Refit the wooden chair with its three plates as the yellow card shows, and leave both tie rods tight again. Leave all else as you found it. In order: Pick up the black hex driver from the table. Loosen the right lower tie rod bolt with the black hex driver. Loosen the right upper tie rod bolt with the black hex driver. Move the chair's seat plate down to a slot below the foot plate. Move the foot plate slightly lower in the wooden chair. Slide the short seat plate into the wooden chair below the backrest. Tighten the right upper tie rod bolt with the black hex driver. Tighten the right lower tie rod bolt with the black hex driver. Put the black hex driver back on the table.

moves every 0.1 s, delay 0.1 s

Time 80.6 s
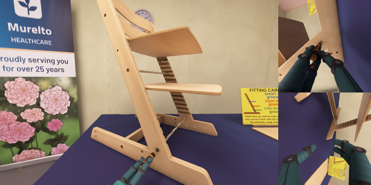C507 R605536312482550585489413549046t500468645i512531647m488532646e639481196 L502570332553497585478596517000t500492647i512465658m488487657e436561217 E505507

Lt500468474m500490501
Lt500469474
Lt500470476m500490501
L502500503497499497500t500469475m500489501
L503500502494499493500t500471477
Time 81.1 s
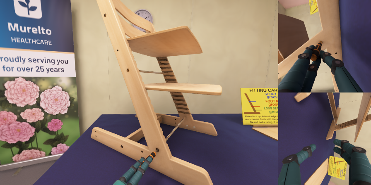C507 R605536312482550585489413549046t500468645i512531647m488532646e639481196 L502570332553497585482597515000t500492647i512465658m488486657e436561217 E505507

L504500502493500490500t500468474m500488501
L503500502493500490500m500487501
L503500503495499493500t500470476m500486501
Lt500469475m500486501
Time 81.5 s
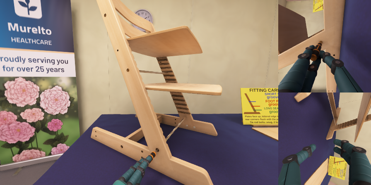C507 R605536312482550585489413549046t500468645i512531647m488532646e639481196 L503570331553498585495600506000t500492647i512465658m488485657e436561217 E505507

Lt500471477m500485501
L502500503499500500500t500469475m500484501
Lt500471477
Lt500468474m500483501
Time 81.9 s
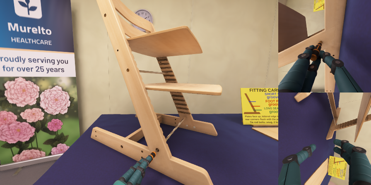C507 R605536312482550585489413549046t500468645i512531647m488532646e639481196 L503570331553498585497600505000t500492647i512465658m488485657e436561217 E505507

L502499503497500497500m500482501
L503500503494499493500t500470476
L504500502493499491500t500469475m500480500
L504500502493500490500t500471477m500479500
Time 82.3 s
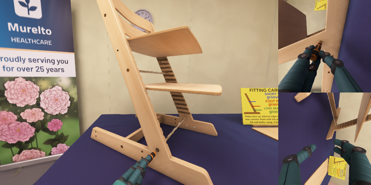C507 R605536312482550585489413549046t500468645i512531647m488532646e639481196 L503570331552498585504600500000t500492647i512465658m488485657e436561217 E505507

L503500503494500493500t500469475
Lt500471477
L502499503t500469475
Lt500471477
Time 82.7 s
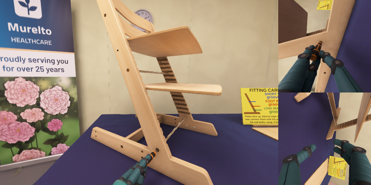C507 R605536312482550585489413549046t500468645i512531647m488532646e639481196 L504570331553499585512599494001t500492647i512465658m488483657e436561217 E505507

Lt500469475
L502500503498500497500
L503500502495499493500t500470476
L503499502493499490500t500469475
L502499501492500490500t500470477
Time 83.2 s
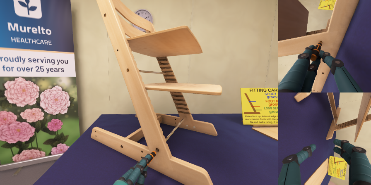C507 R605536312482550585489413549046t500468645i512531647m488532646e639481196 L504570331552499585519598489001t500492647i512465658m488483657e436561217 E505507

L502499501494500493500t500469475
Lt500470477
Lt500468475
hold
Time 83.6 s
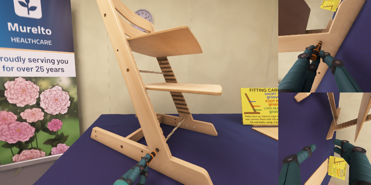C507 R605536312482550585489413549046t500468645i512531647m488532646e639481196 L504570331552500585526595484001t500492647i512465658m488482657e436561217 E505507

Lt500470477
Lt500468475
L500500501500500500500
L500500500t500470477
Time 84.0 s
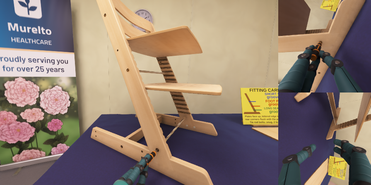C507 R605536312482550585489413549046t500468645i512531647m488532646e639481196 L504570331552500585526595484001t500492647i512465658m488482657e436561217 E505507

L500500499t500469477m500483501
L500501500501500498500t500467475
L500504500503500496500
L500504500m500482501
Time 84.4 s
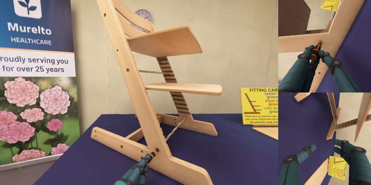C507 R605536311482550585489413549046t500468645i512531647m488532646e639481196 L504571331552498585526595486000t500491648i512464658m488483657e437561216 E505507

Lm500484500
L500502501501501500500
L502502504502501501500m500487500
L503502504501500498500
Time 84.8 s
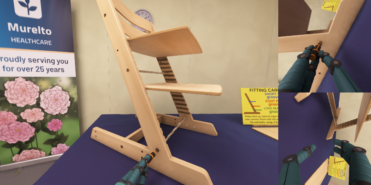C507 R605536311482550585489413549046t500468645i512531647m488532646e639481196 L505571331552497585526596488002t500490647i512463657m488480657e438561216 E505507

L503501504498500495500
Lt500468475
L502501504500500499500
Lt500467476
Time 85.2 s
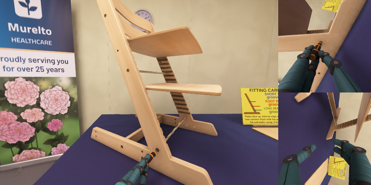C507 R605536312482550585489413549046t500468645i512531647m488532646e639481196 L505571331552497585528595487002t500490648i512463658m488480657e439561217 E505507

hold
hold
L503500503497502495500t500470478
L503498503494504492500
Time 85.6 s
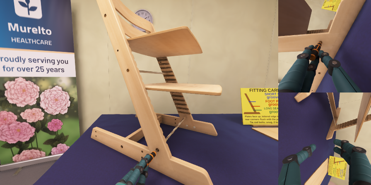C507 R605536312482550585489413548046t500468645i512531647m488532646e639481196 L505571331552497585528595486002t500490648i512463657m488479658e439561216 E505507

L503498503494503490500t500469478m500489499
L503498503494501490500t500470479m500490499
L503499503496501492500t500469478m500490499
L502499504t500469479m500491499
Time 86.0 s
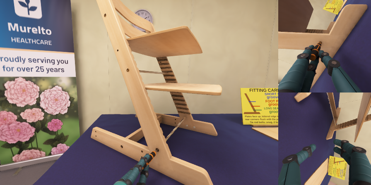C507 R605536312482550585489413548046t500468645i512531647m488532646e639481196 L505571330553499584536591478003t500490649i512463658m488478658e436561217 E505507

Lm500492499
Lt500470480m500492499
Lm500492499
L503498504496502493500m500493499
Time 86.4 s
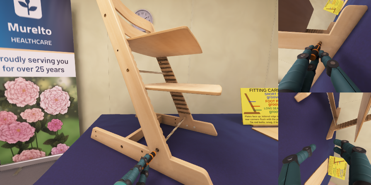C507 R605536312482550585489413548046t500468645i512531647m488532646e639481196 L505571330554499584537590478003t500490649i512463658m488478658e436561217 E505507

L503497503494502489500t501469479i499562482m500493498
L503497503493502488500i499562482
L503497503494502488500t501468479i499562482m500494498
L501498504496501492500i499562482m500498498
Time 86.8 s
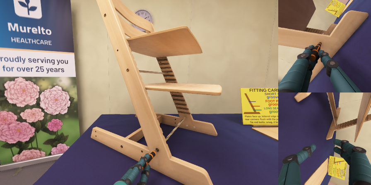C507 R605536312482550585489413548046t500468645i512531647m488532646e639481196 L506570330555499584545584471001t500491649i512464658m488482656e435561218 E505507

Li499562482m500496500
L500498505499501497500i499562482m500497500
Lt501467478i499562482m500498501
L500498505499501497500i499562482m500499501
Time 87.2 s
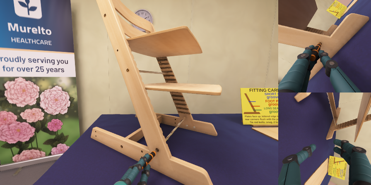C507 R605536312482550585489413548046t500468645i512531647m488532646e639481196 L506570330555499584548582469001t500491649i512464658m488482655e435561218 E505507

L501498504496501494500t501466477i499562482m500500501
L502497504494501492500i499562482m500501500
L502497504493500490500t501465476i499561482m500502500
L502497504493500489500i499561482m500503500
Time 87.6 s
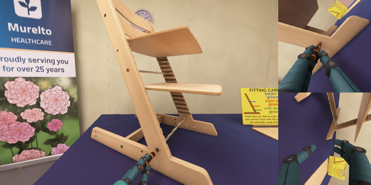C507 R605536312482550585489413548046t500468645i512531647m488532646e639481196 L507570329555500584553578466001t500491649i512465658m488482656e434561218 E505507

L501498504495501492500t501464475i499561482m500504500
Lt501464475i499561482m500509499
Lt501462474i499560482m500508499
Lt501462474i499560482m500508499
